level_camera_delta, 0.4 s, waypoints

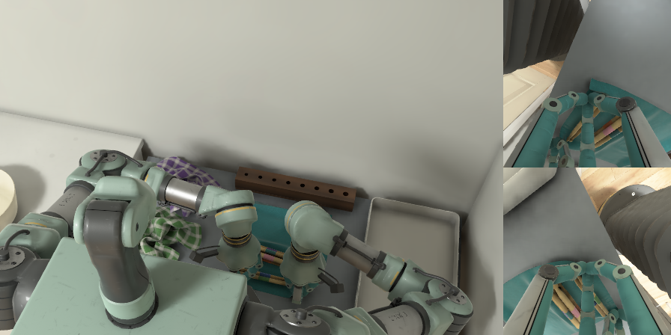R 109 1177 643, -1 100 -7, -97 -3 -26, 0, tips 0 -7 143, 5 1 141, -5 5 142. L -19 1176 680, 4 100 -6, -71 7 70, 0, tips 0 10 145, 7 -3 145, -7 -3 145. Camera 1205, 0 76 65, 100 0 0

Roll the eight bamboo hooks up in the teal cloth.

R500498501500500500516t500518489i479489484m522486481 L500498501500500500499t500495502i498501502m503500502
